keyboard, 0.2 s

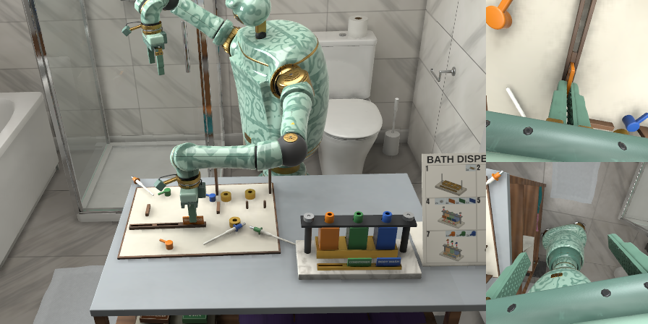R -326 709 1798, 0 100 0, -39 0 92, 110. L -182 989 1293, 1 100 0, -2 0 100, 4. Base. Camera 1032, -2 53 85, 100 3 0

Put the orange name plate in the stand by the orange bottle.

L> r12 x4
